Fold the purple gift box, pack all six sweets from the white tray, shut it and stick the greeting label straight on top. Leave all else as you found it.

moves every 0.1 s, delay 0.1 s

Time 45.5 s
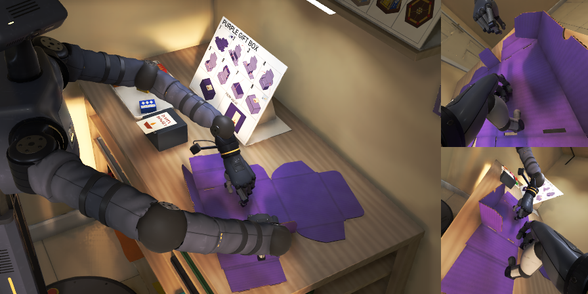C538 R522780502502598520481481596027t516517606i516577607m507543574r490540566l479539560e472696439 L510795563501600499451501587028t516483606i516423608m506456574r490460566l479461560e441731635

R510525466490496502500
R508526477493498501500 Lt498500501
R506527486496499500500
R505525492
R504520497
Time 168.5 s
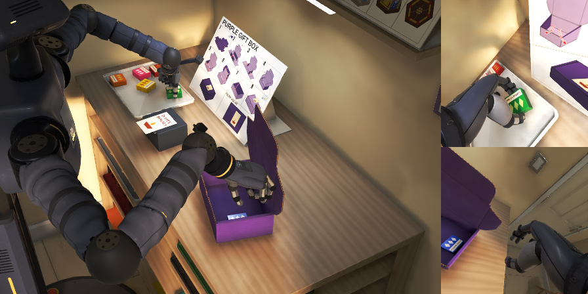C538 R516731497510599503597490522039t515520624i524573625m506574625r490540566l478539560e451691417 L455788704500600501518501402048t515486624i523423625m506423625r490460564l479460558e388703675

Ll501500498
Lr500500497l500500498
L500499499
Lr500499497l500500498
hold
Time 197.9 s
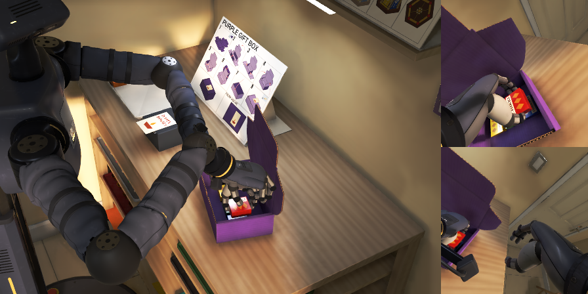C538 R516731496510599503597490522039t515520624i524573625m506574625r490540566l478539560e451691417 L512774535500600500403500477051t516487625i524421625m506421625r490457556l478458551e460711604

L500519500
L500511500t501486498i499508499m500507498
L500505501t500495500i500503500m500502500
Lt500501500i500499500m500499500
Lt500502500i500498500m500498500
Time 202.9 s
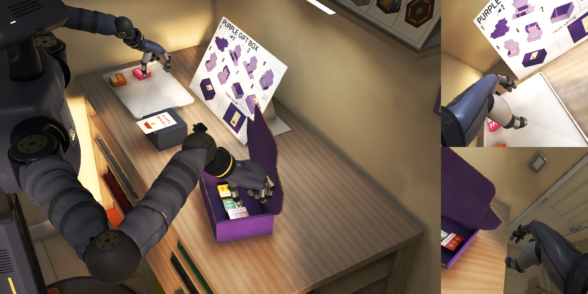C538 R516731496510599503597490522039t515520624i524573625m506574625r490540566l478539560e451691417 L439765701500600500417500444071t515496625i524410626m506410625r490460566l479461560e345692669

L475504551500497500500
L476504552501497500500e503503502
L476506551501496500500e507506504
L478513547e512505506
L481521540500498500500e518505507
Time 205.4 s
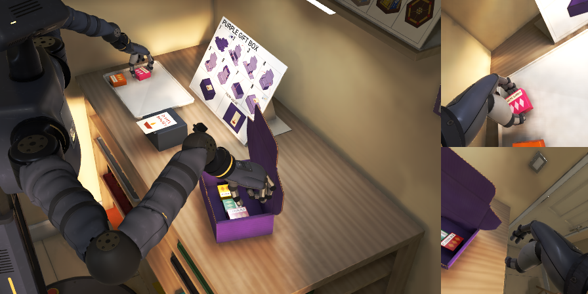C538 R516731496510599503597490522039t515520624i524573625m506574625r490540566l478539560e451692417 L421788738500600500421500438050t515488625i524423626m506423626r491460566l479461560e358696673

Lt500492499i500503499m500504498r500500499l500500499
Lt501484498i500505499m500507498r500500497l501500497
Lt501481498i499508499m500509498
Lr500500497l501499497
Lt501482498i499509499m500510498r499500497l501500497
L500492500
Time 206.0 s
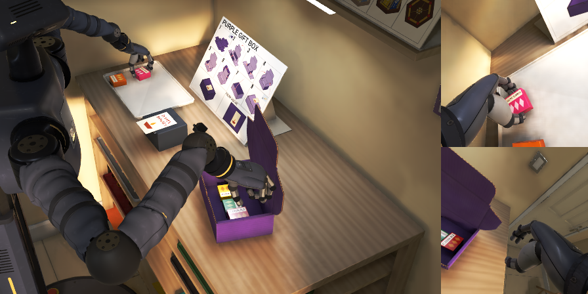C538 R516731497510599503597490522039t515520624i524573625m506574625r490540566l478539560e451692417 L421788738500600500421500438047t515486624i523424625m506424625r491460563l479461557e358696673

L500481500r500500497l500500498
L502468495499501500500
L505457489t501481497r500499497l500499498
L511460477500501500500
L518474462500502500500
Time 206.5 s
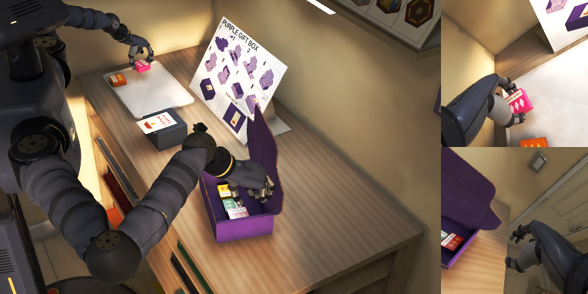C538 R516731497510599503597490522039t515520624i524573625m506574625r490540566l478539560e451692417 L422776736500600499421500439047t515486624i524424625m506425625r490460559l479461554e351694671

L523486452500504500500r500499498l500499499
L525492450500504500500
L525494449500504500500
L525494449499503500500r499499499l500499499e497500499
L524493450499503500500e502503501
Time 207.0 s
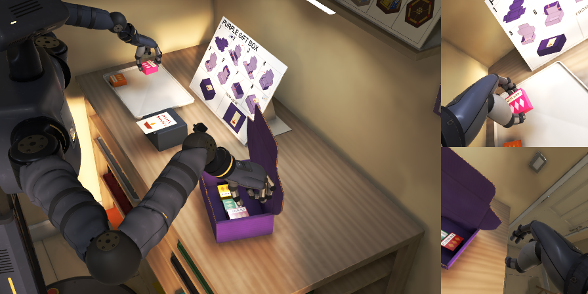C538 R516731497510599503597490522039t515520624i524573625m506574625r490540566l478539560e451692417 L433767712500600501417500444047t515486624i524424625m506425626r490459557l478459552e345690668

L525494450499504500500e506504503
L525494449500504500500e507502504
L525494449500503500500e511504506
L525494449499503500500
L524495450499504500500
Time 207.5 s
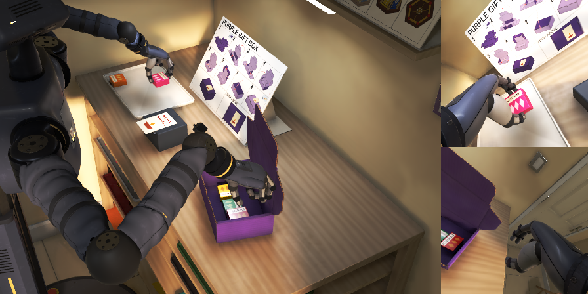C538 R516731497510599503597490522039t515520624i524573625m506574625r490540566l478539560e451692417 L446764685500600501414500449047t515486624i524424625m506425626r490458556l478458551e348692670

L524496450499504500500
L524498449500504500500
L524499449500504500500
L525500449500504500500
L525501449499503500500
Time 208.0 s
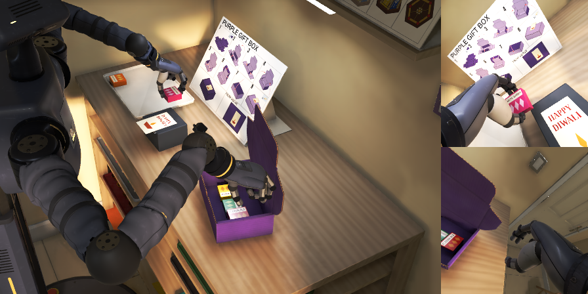C538 R516731497510599503597490522039t515520624i524573625m506574625r490540566l478539560e451692417 L459762658500600500411500455047t515486624i524424625m506425626r490458556l478458551e363694675

L525501449499503500500
L524501450500504500500e555505500
L524500449500504500500
L524499450500503500500
L524501449500503500500
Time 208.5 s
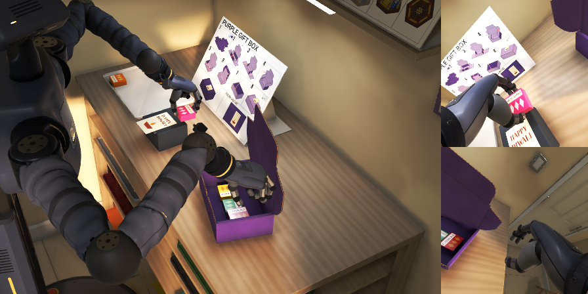C538 R516731497510599503597490522039t515520624i524573625m506574625r490540566l478539560e451692417 L472762631500600500408500460047t515486624i524424625m506425626r490458556l478458551e390697675

L525501449500504500500
L524501449500504500500
L524500450500504500500e554505473
L524500449500503500500e552503470
L524500449500503500500e549503466
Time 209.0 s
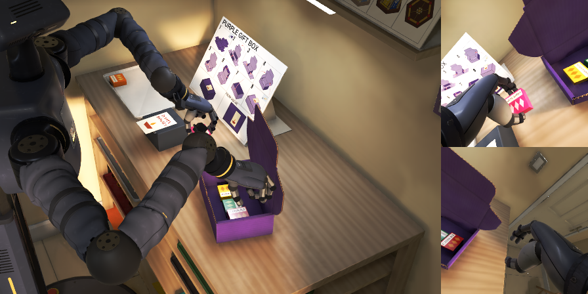C538 R516731497510599502597490522039t515520624i524573625m506574625r490540566l478539560e451692417 L485763604500600500406500466047t515486624i524424625m506425626r490458556l478458551e421702665

L524500449500504500500
L523499449500504499500
L522500449500503499500
L522499449500503500500e534504456
L522499448500504500500e531499455
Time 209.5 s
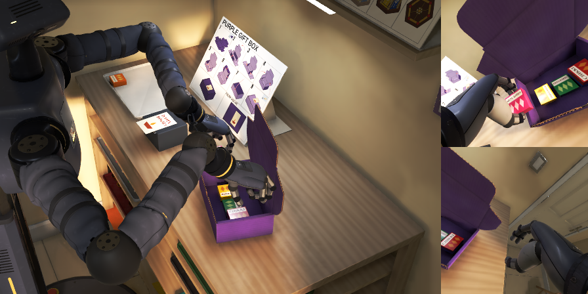C538 R516731497510599503597490522039t515520624i524573625m506574625r490540566l478539560e451692417 L497763576500600500404500472047t515486624i524424625m506425626r490458556l478458551e444705645

L522501449499504499500e526501455
L521506451499503499500e521506456
L516513464500502500500
L507521483
L501520497
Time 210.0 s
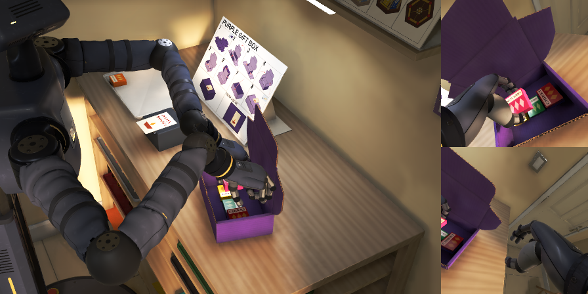C538 R516731496510599503597490522039t515520624i524573625m506574625r490540566l478539560e451692417 L508765551499600500403499478047t515486624i524424625m506425626r490458556l478458551e456707622

hold
hold
hold
L500501500
L501509500
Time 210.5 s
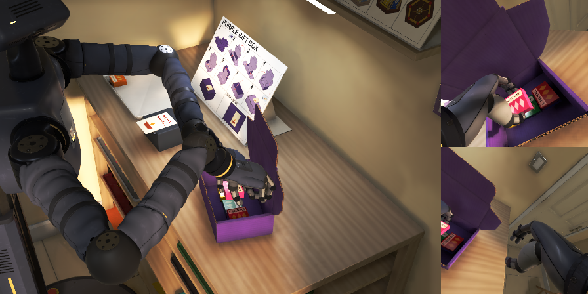C538 R516731497510599503597490522039t515520624i524573625m506574625r490540566l478539560e451692417 L508771550500600500402500478047t515486624i524424625m506425626r490458556l478458551e456710620

L501517501
L500523500
L499524500e498511497
L500519500e499507497
L500512500t500486498i500506499m500507498r500499500
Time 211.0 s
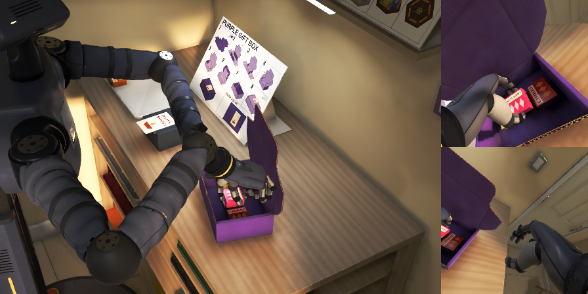C538 R516731496510599503597490522039t515520624i524573625m506574625r490540566l478539560e451692417 L508779550500600500402500478047t515486624i524424625m506425626r490458556l478458551e455714619

Lt500495500i500502500m500502500
Lt500501500i500499500m500499500r500501500
Lt500502500i500498500m500498500r500501500
Lt500503500i500497500m500497500
Lt500504500i500496500m500496500
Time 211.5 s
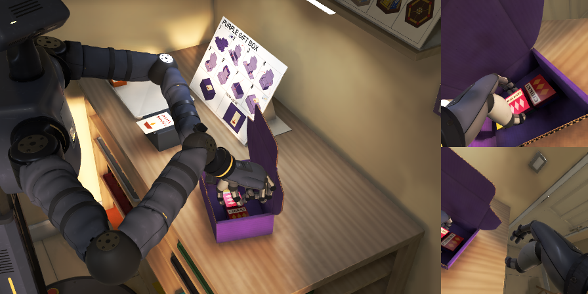C538 R516731496510599503597490522039t515520624i524573625m506574625r490540566l478539560e451692417 L509783550500600500402500478051t515488625i524423626m506423626r490458556l478458551e455716618

Li500495500m500494500r500500503l500502504
Lt500500499m500496500r500501504l500501503
Lt500498500r500501508l501502506
Lt500498500l501501504
Ll500500503
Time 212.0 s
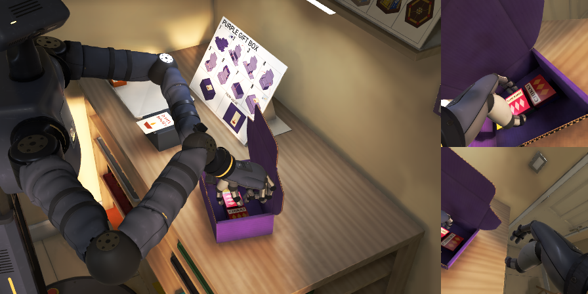C538 R516731496510599503597490522039t515520624i524573625m506574625r490540566l478539560e451692417 L509783550500600500402500478058t515490624i524417626m506417626r490459561l478460555e455716619

Lr500500502l500500502
hold
L500498500t500502500i500497500m500497500r500500501
L500489500l501500501
L499476501t500504500i500496500m500496500
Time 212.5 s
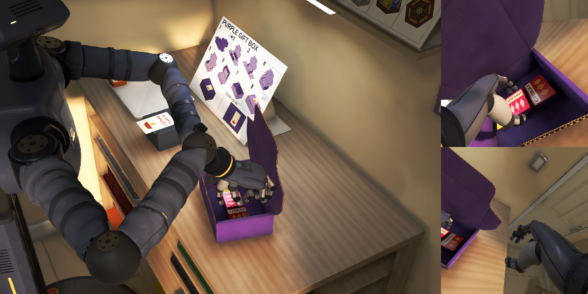C538 R516731496510599503597490522039t515520624i524573625m506574625r490540566l478539560e451692417 L508782550500600500402500478060t515490624i524416626m506416626r490460566l478461559e455716619

L496463508500498499500t500506500i500495500m500495500
L490458516500496500500e498477519
L482469530500492500500e493481526
L475485542500488500500e486490534
L471494548500486501500
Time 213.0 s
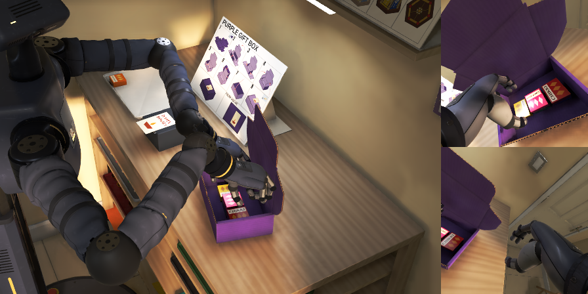C538 R516731496510599503597490522039t515520624i524573625m506574625r490540566l478539560e451692417 L503765559501600500405501470071t515496624i524410626m506410626r490459566l479461559e454707627

L471496550500485501500
L471498549500485501500
L471498549500486501500e473497535
L470498549500486501500e471495534
L470498549501486500500e468495534
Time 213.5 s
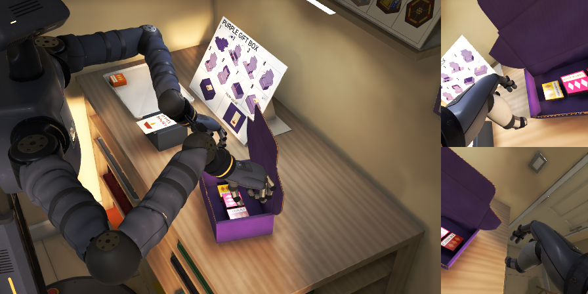C538 R516731496510599503597490522039t515520624i524573625m506574625r490540566l478539560e451692417 L488763585501600499416500446071t515496624i524410626m506410626r490459566l479461559e442706646

L469499549501486500500e465497532
L469500548500486501500e462496530
L469500548500486501500
L469499548500486501500
L469499547501486501500
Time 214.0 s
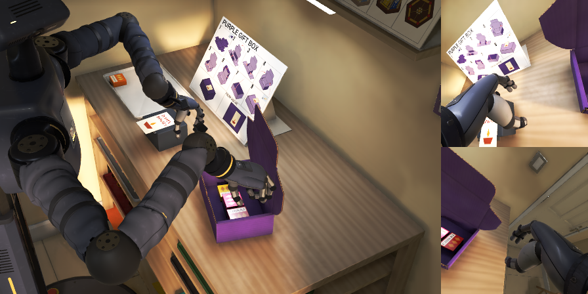C538 R516731496510599503597490522039t515520624i524573625m506574625r490540566l478539560e451692417 L472762611501600500432500426071t515496624i524410626m506410626r490459566l479461559e422704664

L470499547501486500500
L470500547500486500500
L469500547500486501500
L469499548500486501500
L470499547500486500500
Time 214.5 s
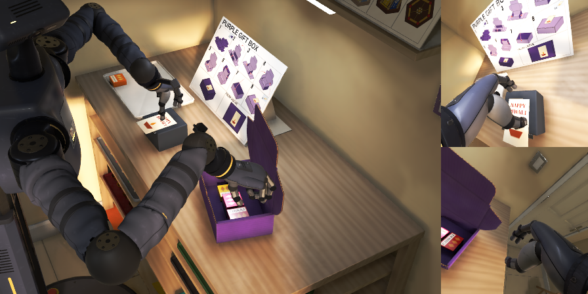C538 R516731497510599503597490522039t515520624i524573625m506574625r490540566l478539560e451692417 L456762637500600500454500411071t515496624i524410626m506410626r490459566l479461559e395701674

L469499547501486500500
L469499547501486500500
L470499548500486500500
L470501548500486500500
L470502548500486500500e460491492
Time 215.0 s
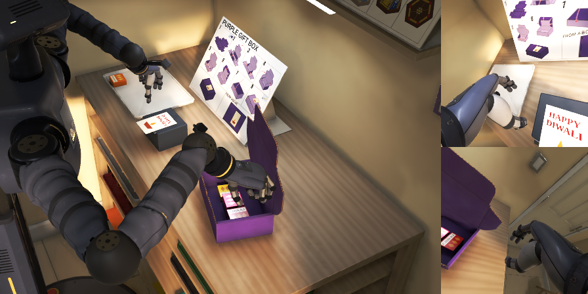C538 R516731496510599503597490522039t515520624i524573625m506574625r490540566l478539560e451692417 L440762662500600500478500402071t515496624i524410626m506410626r490459566l479461559e367695675

L470503547500486500500e464495491
L470504547500486500500
L469505547501486500500
L469505547501486500500
L470505547501486500500
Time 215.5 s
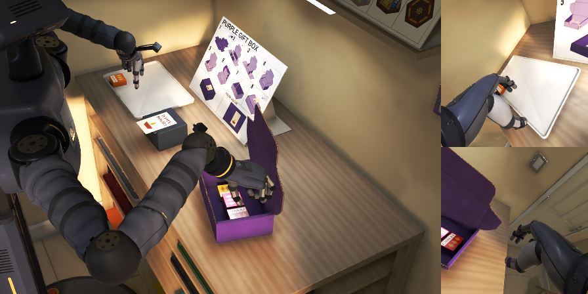C538 R516731497510599503597490522039t515520624i524573625m506574625r490540566l478539560e451692417 L424764688500600500504500400071t515496624i524410626m506410626r490459566l479461559e349691670

L470505547500486500500
L469505547500486501500e489500495
L469504548501486501500
L470506547501486500500
L472513543500487500500
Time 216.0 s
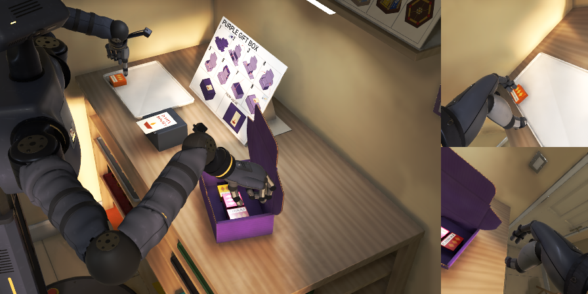C538 R516731496510599503597490522039t515520624i524573625m506574625r490540566l478539560e451692417 L408767713500600500529500404071t515496624i524410626m506410626r490459566l479461559e343689667

L477521536500489500500
L487526521501494500500
L495525507501498500500
L499516500
hold
